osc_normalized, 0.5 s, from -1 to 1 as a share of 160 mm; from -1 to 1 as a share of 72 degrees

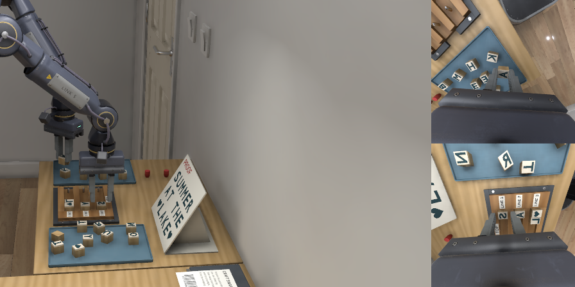R 487 57 53, 0 0 -100, -98 -20 0, 33. L 350 318 54, 0 0 -100, -85 53 0, 23. Base. Camera 644 -1494 796, 8 93 -35, 100 -6 8

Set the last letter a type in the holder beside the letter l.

[0.114, -0.532, 0.045, 0.000, 0.005, 0.379, 0.40, 0.184, -0.808, 0.079, 0.003, 0.000, 0.336, 1.00, 0.000, 0.000, 0.000]
